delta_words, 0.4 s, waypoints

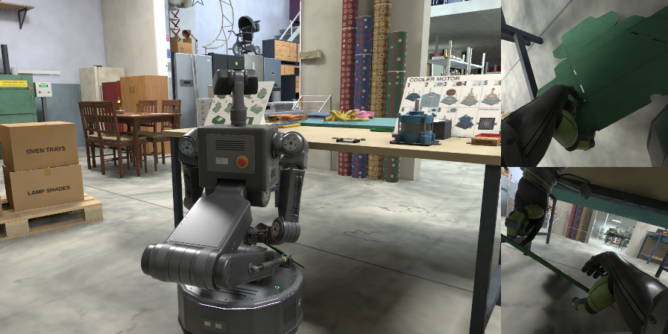R 32 688 1816, -1 74 67, 57 -55 61, 55, tips 15 12 124, 21 82 125, 4 82 125, -13 83 122, -28 85 109. L -97 647 1943, -41 82 -40, -20 -51 -84, 36, tips 16 -14 116, 16 -87 118, 6 -45 62, -10 -43 56, -22 -42 51. Base. Camera 968, 0 18 98, 100 1 0

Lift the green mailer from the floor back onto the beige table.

R right 4 down 12 away 23 tipaway 4 cw 2 tipright 2 close 14t501508500i500492500m500492500r500491500l500491500 L right 0 tipaway 0 close 15t500477491i502531491m500500500r500500500l500500500 B500500500
